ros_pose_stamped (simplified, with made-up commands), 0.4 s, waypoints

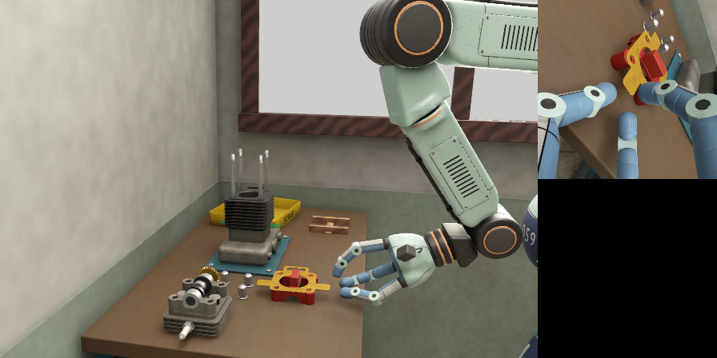R 407 20 35, 90 -9 -43, 12 -89 44, 23, tips 0 -19 147, 17 10 147, -17 10 147. Base. Camera 520 792 411, 2 -97 -25, -100 -3 1
pose: {position: {x: 0.4069, y: 0.0197, z: 0.0347}, orientation: {x: 0.828, y: 0.173, z: 0.508, w: 0.161}}
gripper: {position: 0.0226}
thumb: {thumb_x: 0.0000, thumb_y: -0.0194, thumb_z: 0.1467}
index: {index_x: 0.0168, index_y: 0.0096, index_z: 0.1467}
middle: {middle_x: -0.0167, middle_y: 0.0095, middle_z: 0.1466}
base: {forward: 0.0000, left: 0.0000, turn_left: 0.000}

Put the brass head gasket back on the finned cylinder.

pose: {position: {x: 0.4299, y: 0.0176, z: 0.0263}, orientation: {x: 0.828, y: 0.173, z: 0.508, w: 0.161}}
gripper: {position: 0.0225}
thumb: {thumb_x: 0.0000, thumb_y: -0.0190, thumb_z: 0.1460}
index: {index_x: 0.0174, index_y: 0.0093, index_z: 0.1461}
middle: {middle_x: -0.0165, middle_y: 0.0096, middle_z: 0.1463}
base: {forward: 0.0001, left: 0.0000, turn_left: 0.000}
